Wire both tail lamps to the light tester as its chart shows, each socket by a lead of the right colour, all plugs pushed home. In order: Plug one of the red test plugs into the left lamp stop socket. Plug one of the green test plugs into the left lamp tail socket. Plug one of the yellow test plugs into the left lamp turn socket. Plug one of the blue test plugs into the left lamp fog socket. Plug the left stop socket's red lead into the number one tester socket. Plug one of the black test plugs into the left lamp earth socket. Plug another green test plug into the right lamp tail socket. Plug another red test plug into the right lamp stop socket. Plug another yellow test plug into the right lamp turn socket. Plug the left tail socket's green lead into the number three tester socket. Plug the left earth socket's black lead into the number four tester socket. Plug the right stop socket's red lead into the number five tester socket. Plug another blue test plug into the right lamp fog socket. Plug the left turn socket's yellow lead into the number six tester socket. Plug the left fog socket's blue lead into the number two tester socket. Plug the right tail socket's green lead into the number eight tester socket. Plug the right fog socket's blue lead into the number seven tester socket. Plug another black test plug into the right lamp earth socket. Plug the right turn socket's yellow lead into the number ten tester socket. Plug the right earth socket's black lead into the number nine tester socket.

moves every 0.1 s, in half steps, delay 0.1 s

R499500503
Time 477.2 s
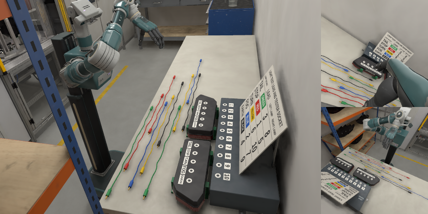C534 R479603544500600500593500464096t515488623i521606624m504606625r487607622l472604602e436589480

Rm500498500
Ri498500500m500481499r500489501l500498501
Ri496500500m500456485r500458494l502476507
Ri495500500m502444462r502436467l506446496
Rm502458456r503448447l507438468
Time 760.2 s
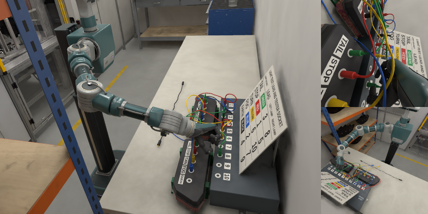C534 R538667426551576460562499578012t518528607i517566608m506543574r490541567l479539559e424613452

R470414538539504545500e546450523
R460424561536512535500
R447450588532518526500
R436480605528518521500
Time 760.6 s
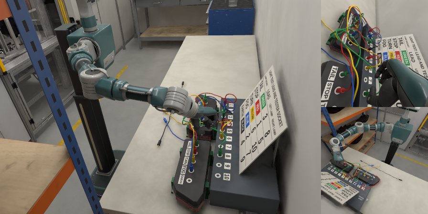C534 R529651437522596484568497574012t517528607i518566608m506543574r490540566l479539560e424601452

R435502612526518518500
R438514615526518518500e441498482
R438518615526518518500e447498487
R438518615526518518500e455500490
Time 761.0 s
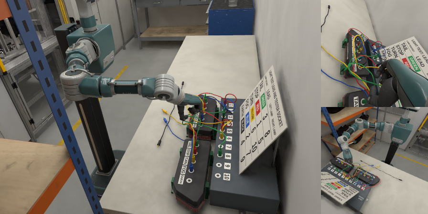C534 R516651458510600499576493564012t517528607i518566608m506543574r490540566l479539560e413600448

R436518614524518518500e456504492
R435516612524516518500e458506493
R435520612526516516500e464506495
R437530607526518518500
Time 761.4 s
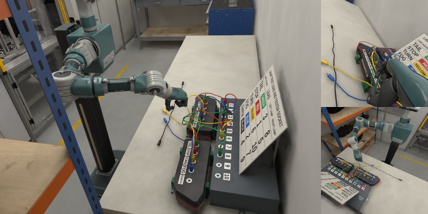C534 R503655482498599516585493552012t517528607i518566608m506543574r490540566l479539560e404600447

R442542598527520519500
R459564575527518519500
R474584547524518518500
R485596523521516515500
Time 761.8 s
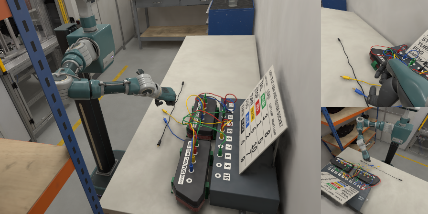C534 R491665502489593535592496539012t517528607i518566608m506543574r490540566l479539560e400603446

R494598507520514512500
R497592499514510507500
R497578499509506505500e521530504
R499544503
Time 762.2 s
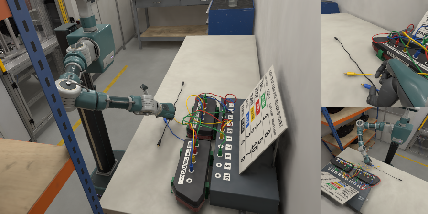C534 R489685505485586549595500530012t517528607i518566608m506543574r490540566l479539560e404610446

R499514503
R499500503
hold
hold
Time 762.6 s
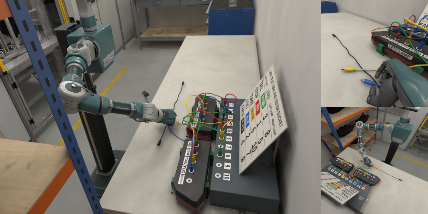C534 R489691505484585551596500529012t517528607i518566608m506543574r490540566l479539560e406612447

hold
R501498502
hold
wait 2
R495512515t500501500
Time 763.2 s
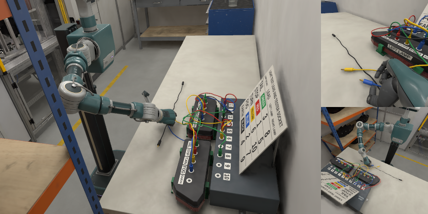C534 R489691505484585551596500529012t517528607i518566608m506543574r490540566l479539560e406612447

R491526527t500505498i500496498m500500499r500500499l500501499
R491532527t500502500i500498500m499500500
R494528517t500503499i500496499m500500499
R497516508t501508497i502492497m500500497r500500497l501500498
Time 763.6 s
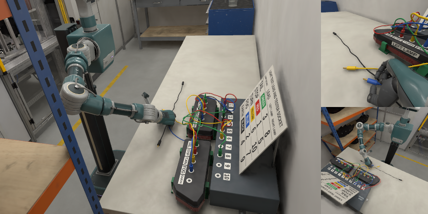C534 R488695509484585551596500529007t517531606i518564607m506543574r490540566l478539559e408614447

Rt500499500i500499500m500500501r500500501l501500501
R497504503498500501500t500503499i500496499m500500499r500500499l500500499
Rm500500497r500500497l500500498
Ri500498500m500500497r500500497
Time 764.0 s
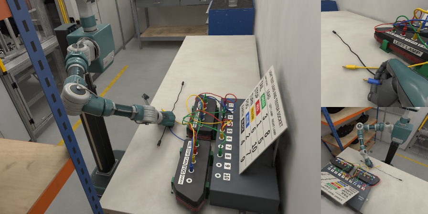C534 R488697509485585551596500529003t518533605i518560606m506543573r490540565l479539559e409615448

R496502501t500501500m500500497r500500497l501501498
Ri500499501m500500497r500500497l501501498
Rr500501498l500500498
R496504501t501506497i501494498m500501498l500500498
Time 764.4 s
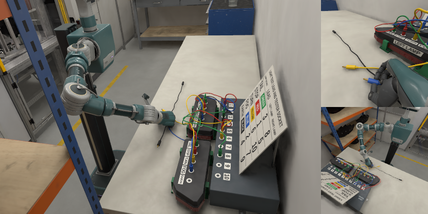C534 R489697510485585550596500529002t518534605i518559606m506543568r490540560l479540555e409615448

Rt501513494i502488495r499501499
R495506504t502517491i503484492m500501498r499501498l500501498
Rm500501497
Rr500501498l500501498
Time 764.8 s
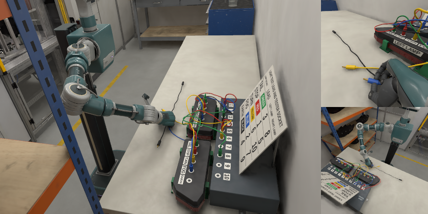C534 R489697510485585551596500529000t518536605i519558606m506544566r490541559l478541553e409615448

Rr500501498
Rt502517491i503484491m500500499
Rr500501499
R495496504
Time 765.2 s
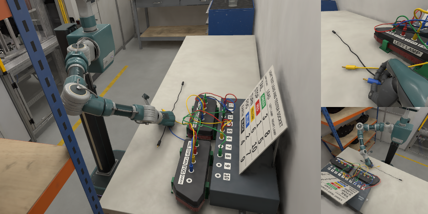C534 R489697509485585551596500529001t518536605i519558607m506545563r490542557l478541552e409615448

R495484504
R497468503l500500499
R497458503t501513493i502487493m500500499r500501499
R498468501t501508496i501491496l500501499
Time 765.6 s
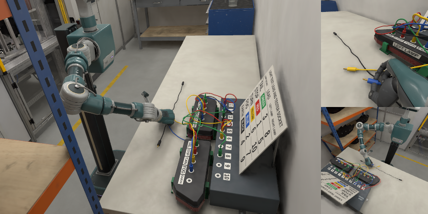C534 R488693510485585550596500529000t518536606i519558607m506545563r490543556l478542551e408613447

R498486501i501492496
R499496503
hold
hold
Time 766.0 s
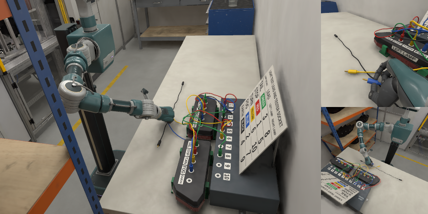C534 R488690509484585551596500529000t518536606i519558608m506545562r490544556l478542550e406611447

R497446488490494491500e476472494
R493398466482488481500e447458491
R489394435477486475500t501509495i501491495e423468490
R485420409475486475500t501511494i501489494e421488497
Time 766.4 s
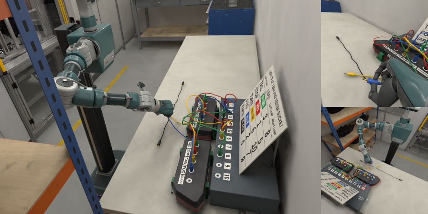C534 R487675501492591540593493535001t518536606i519558608m506545562r490544556l478542550e397605446

R487440391476486477500t501513493i501488493
R488454384477486479500t501514492i502486492
R487460380477486481500t502516490i503485490
R489460382477484479500t503518489i504483489
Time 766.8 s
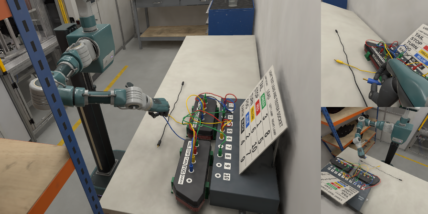C534 R485665479502597525588486545000t517536606i519558608m506545562r490544556l478542550e386605446

R501458383476484477500t502518489
R515458386475484475500
R538456395472482472500t502514492i503487492
R559454405469482471500t501509495i502491495
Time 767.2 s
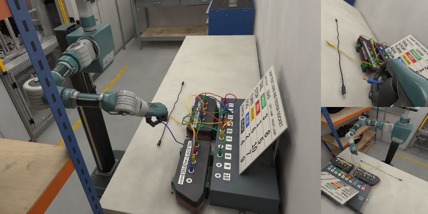C534 R489655450520598507578480559000t517536606i518558608m506545562r490544556l478542550e383605446

R583454426470482473500
R599456446470484473500e584482501
R611458466473486474500t501511494i502490494e598478504
R617460479473486476500t501512493i502488493
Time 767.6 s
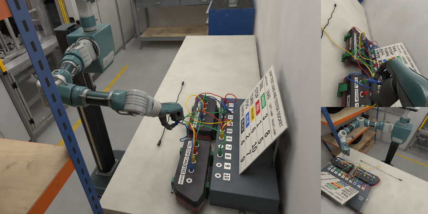C534 R510646436538592490566480572000t517536606i519558608m506545562r490544556l478542550e400601446

R620464489473486476500t501514492i502486492
R622468492476486477500t501516490i502485490
R623474494476486477500t502518489i503483489e623504539
R617486496475486475500e618520548
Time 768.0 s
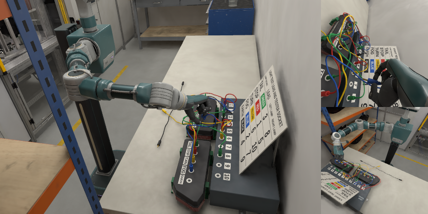C534 R537639433554582480555484582000t517536606i519558608m506545562r490544556l478542550e424601452

R588526499474486474500i503483489
R550574502475488475500
R517598500477490479500
R501598502480490482500t502516490i503485490e501580508
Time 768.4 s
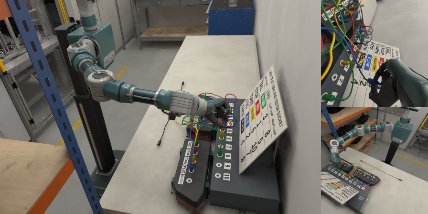C534 R551650432568568473544491589000t517536606i518558608m506545562r490544556l478542550e435611457

R495584504487492488500t501511494i502489493e503572512
R497566503493496494500t501507496i502492495
R498534505499500496500
R498512505t502508496i502492496
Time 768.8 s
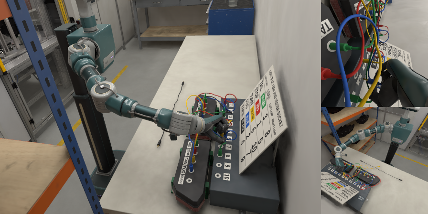C534 R551664432573562472541494591000t517536606i519558608m506545562r490544556l478542550e435621458

Rt501509496
hold
R498498505
hold
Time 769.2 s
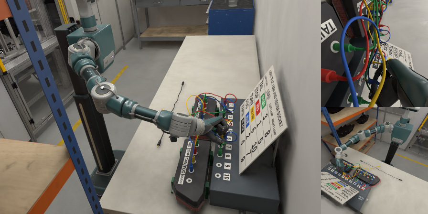C534 R551665432573562472541493591001t517536606i519558608m506545562r490544556l478542550e435622459

R494500507
R489504511
R487508511
R490512508
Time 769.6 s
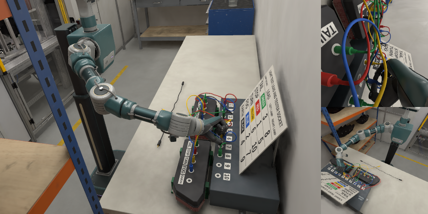C534 R549666433573562472541493591000t517536606i519558608m506545562r490544556l478542550e432623457

R494510507
R496510506
R495508504
R493504505
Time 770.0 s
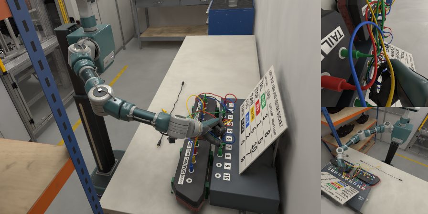C534 R549668434573562472541493591001t517536606i519558608m506545562r490544556l478542550e432624457

R490504506t502511494i501490494
R490506506t502512493i501488493r500499500
R491504506t503514492i502487492
Rt503516491i503485491
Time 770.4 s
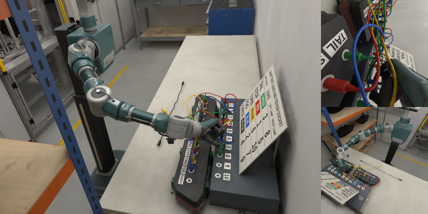C534 R547669434573562472541493591000t516536606i518558608m506545562r490543556l478542550e430625457

R495502504t504518489i504484489
Ri504483489
hold
hold
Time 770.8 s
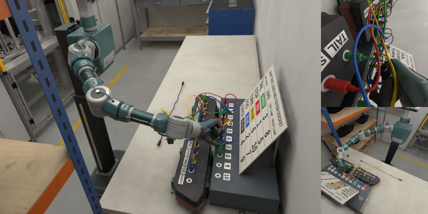C534 R547669434573562472541493591000t516536606i518558608m506545562r490543556l478542550e430625457

R496498506
R496494506
R498488505
R498480505
R496466506
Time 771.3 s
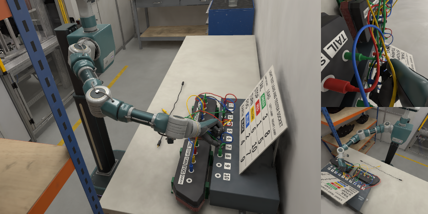C534 R547668434573562472541493591000t516536606i518558608m506545562r490543556l478542550e429624456

R493452503t502516490i503485490
R494438502t502512493i503489493r500501499e496468491
R497430503t501508495i501492495
R499430503
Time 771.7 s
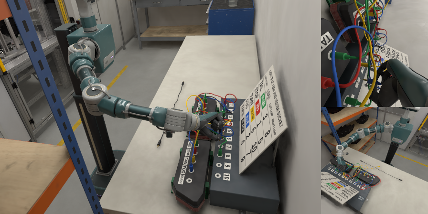C534 R547659434573562472541493591000t517536606i520558608m506545562r490543555l478542550e427620454

R501438502i498492495
R501456502r499500500
R500478504
hold
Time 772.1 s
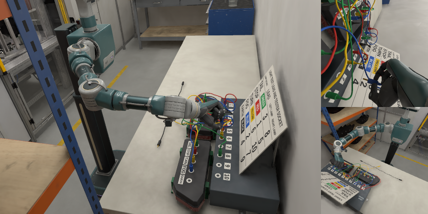C534 R547647434573562472541493591001t517536606i518557608m506545562r490544555l478542550e427614453

hold
hold
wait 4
R480514504
R467532503
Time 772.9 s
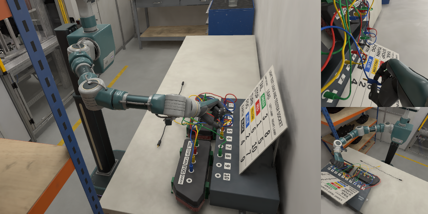C534 R547646434573562472541493591001t517536606i518557608m506545562r489544555l478542550e425614453

R466542501
R479544502e490516497
R491548504
R499548503
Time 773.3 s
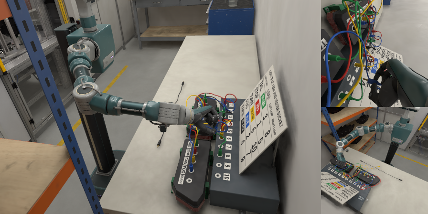C534 R541656434573562472541493591001t517536606i518557608m506545562r489544555l478542550e421618451

R503544503
R509534501
R515518500
R520508503
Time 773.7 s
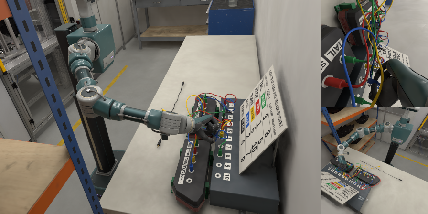C534 R542664434573562472541493591001t517536606i518557608m506545562r489544555l478542550e423622453

R524502501
R522500500
R512498502
hold
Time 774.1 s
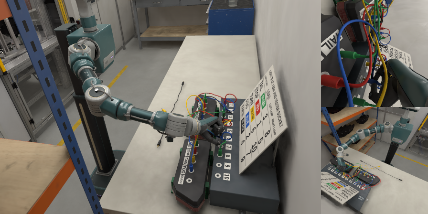C534 R548666433573562472541493591001t517536606i518557608m506545562r489544555l478542550e430623456

hold
R497498503
hold
R501500504496496501500
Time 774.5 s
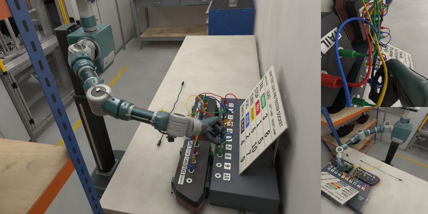C534 R548666433573562472541493591001t517536606i518557608m506545562r489544555l478542550e431623457

R503502503493486505500
R504504505494484507500
R500504506
R496506506
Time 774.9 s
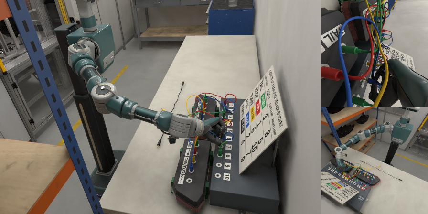C534 R549667433574563475534497594001t517536606i519557608m506545562r489544555l478542550e436623459

R493508503
R493506505
R494504507
R491504506t502510495i502491495l501499501
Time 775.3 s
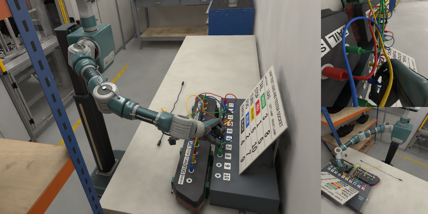C534 R549668434573563476534497594001t517536606i518557608m506545562r489544555l478542550e436623459

R490506506t502512494i502489494r500500501
R491506504t502513493i502488493
Rt503515492i503486492
R495502504t503517490i503484490
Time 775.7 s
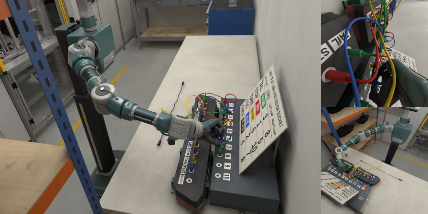C534 R548669434573563476534497594001t517536606i518558608m506545562r489544556l478542551e434624459

Rt503518489i504483489
hold
hold
hold
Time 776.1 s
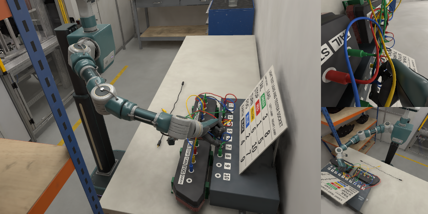C534 R547669434573563476534497594000t517536606i518558608m506545562r490544556l478542551e434624459

R497506503
R495510504
R495512504
R495512504
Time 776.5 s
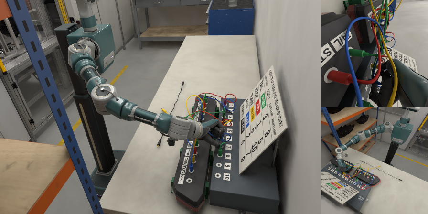C534 R547670434574563476534497594000t517536606i518558608m506545562r490544556l478542551e434624459

R497514503
R497516503
R497518503
R497520503
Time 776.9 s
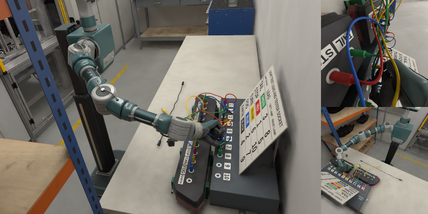C534 R547670434574563476534497594000t516536606i518558608m506545562r490544556l478542551e435625459

R497522503
R497524503
hold
hold
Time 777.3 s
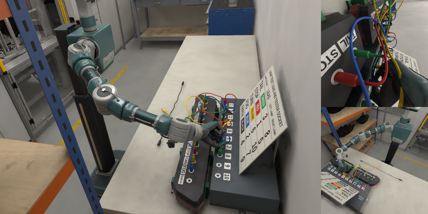C534 R547672434574563476534497594000t515536605i518558608m506545562r490544556l478542551e435626460

R497508503
R497500503t504512494i503488492m500499503r500499501l500499501
R497498503500500500500t503501500i501499497m500498507r500499504l501498505
R497498503t502493502i499507499m500499507r500498505l500499505
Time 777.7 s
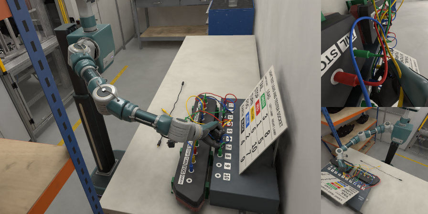C534 R547672434573563476534497594000t516536605i519558608m506545563r490543556l478541551e435626460

Rt501491503i497508500m500500506r500498508l501499504
R496496506499500503500t501491503i498508501m500500506l500500502
R478484511503500512500t500496500i498504501m500500505r501498505l500500502
R463470515510500524500r500500504l500500502
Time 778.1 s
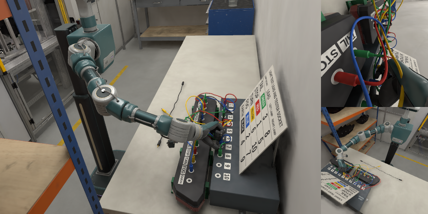C534 R547672434572565476534497594011t518528608i518565608m506543573r490540565l478540557e433624458

R455456518515498537500r500500502
R457442517517498547500t500501499i500499500r500501500l501499502
R460426518516506552500r500500499l501500501
R461418520512514547500
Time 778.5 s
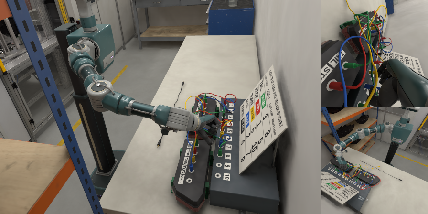C534 R539664437555581483534497594012t518527607i517567608m506543574r490540567l478539559e433617457

R459434523505520528500r500500499
R458458523497524510500e430468465
R458474525493528499500e419476463
R457476528492528497500e422484471
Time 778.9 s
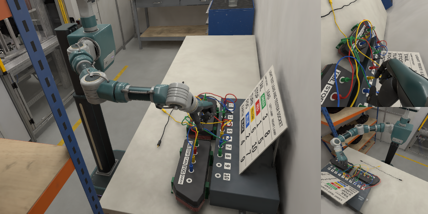C534 R530652441534592481546501589011t518528606i517566608m506543574r490540566l479539559e427607453

R446486537490532496500
R430502545487538494500
R417508552486542493500
R409512558486544493500
